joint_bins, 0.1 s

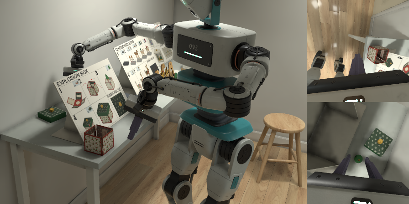R joints 70 89 -88 81 -73 61 -54, 412 -558 66, 22 19 -96, 65 -76 0, 58. L joints 80 30 -87 103 81 -67 -68, 457 6 122, 10 -36 -93, 61 -71 35, 0. Torso joints 390. Base. Camera 1179 1036 802, -58 -72 -39, -79 62 3

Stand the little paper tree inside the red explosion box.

125 125 126 124 130 124 125 116 128 128 128 128 128 128 128 0 128 128 128 128
